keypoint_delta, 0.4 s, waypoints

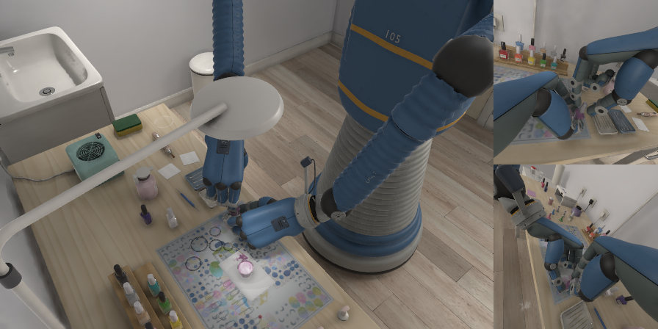R -49 853 689, 0 100 1, -15 1 -99, 6, tips 26 53 197, 30 98 200, 11 72 108, -18 66 98. L -42 907 678, -50 64 59, 77 0 64, 10, tips 27 -49 197, 29 -98 200, 11 -72 101, -19 -69 90. Camera 932, -1 72 70, 100 1 0

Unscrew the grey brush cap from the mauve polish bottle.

R500500501502499495498499505t501499501i499500500m499496510r500499508 L500500500492500493508500507t502488498i501512497m500500501r500500500
